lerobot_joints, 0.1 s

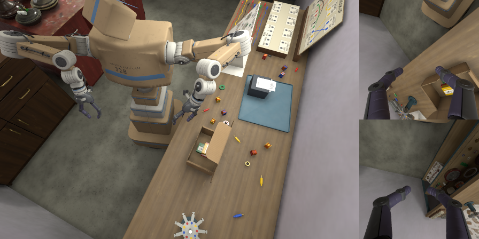R joints 136 28 -106 133 -66 6 105, 381 -159 955, 40 13 -91, -5 99 11, 35, tips 0 -26 146, 0 25 147. L joints -12 117 34 122 -56 31 96, 372 317 994, 27 -38 -88, -50 73 -47, 70, tips 0 44 146, 0 -43 147. Torso joints 393. Base. Camera 743 377 1785, -43 -8 -90, -13 99 -3
{"right_j1.pos": 136.0, "right_j2.pos": 27.6, "right_j3.pos": -106.2, "right_j4.pos": 132.7, "right_j5.pos": -66.5, "right_j6.pos": 5.5, "right_j7.pos": 104.6, "right_grip.pos": 28, "right_thumb_x.pos": 0.0, "right_thumb_y.pos": -26.0, "right_thumb_z.pos": 146.1, "right_index_x.pos": 0.0, "right_index_y.pos": 25.5, "right_index_z.pos": 146.6, "left_j1.pos": -12.1, "left_j2.pos": 117.4, "left_j3.pos": 34.4, "left_j4.pos": 122.2, "left_j5.pos": -56.3, "left_j6.pos": 31.5, "left_j7.pos": 96.4, "left_grip.pos": 56, "left_thumb_x.pos": 0.0, "left_thumb_y.pos": 43.9, "left_thumb_z.pos": 145.9, "left_index_x.pos": 0.0, "left_index_y.pos": -43.0, "left_index_z.pos": 146.6, "t1.pos": 392.8, "forward.pos": 0.0, "left.pos": 0.0, "turn_left.pos": 0.0}

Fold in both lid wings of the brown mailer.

{"right_j1.pos": 136.3, "right_j2.pos": 27.6, "right_j3.pos": -106.0, "right_j4.pos": 133.2, "right_j5.pos": -66.5, "right_j6.pos": 5.5, "right_j7.pos": 105.1, "right_grip.pos": 27, "right_thumb_x.pos": 0.0, "right_thumb_y.pos": -25.5, "right_thumb_z.pos": 146.3, "right_index_x.pos": 0.0, "right_index_y.pos": 25.9, "right_index_z.pos": 146.7, "left_j1.pos": -11.6, "left_j2.pos": 117.1, "left_j3.pos": 34.4, "left_j4.pos": 122.6, "left_j5.pos": -56.7, "left_j6.pos": 31.5, "left_j7.pos": 96.5, "left_grip.pos": 56, "left_thumb_x.pos": 0.0, "left_thumb_y.pos": 43.7, "left_thumb_z.pos": 145.9, "left_index_x.pos": 0.0, "left_index_y.pos": -43.4, "left_index_z.pos": 146.6, "t1.pos": 392.9, "forward.pos": 14.1, "left.pos": -12.6, "turn_left.pos": 2.7}
